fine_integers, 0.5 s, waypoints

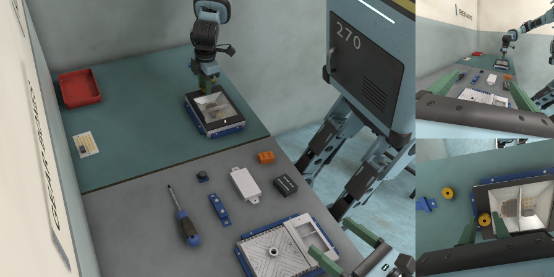R 363 -348 52, 0 0 -100, -5 100 0, 35. L 395 334 183, 26 -96 -7, -96 -25 -16, 110. Base. Camera 801 574 873, -31 -62 -72, -91 42 2
36286,-34753,5188,-852,31394,75,3468,39508,33413,18308,14008,-12529,14694,11000,0,0,0

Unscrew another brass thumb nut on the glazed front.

36279,-34764,5187,16670,26609,70,3467,39503,33458,18365,14016,-12515,14687,11000,1,-2,-1
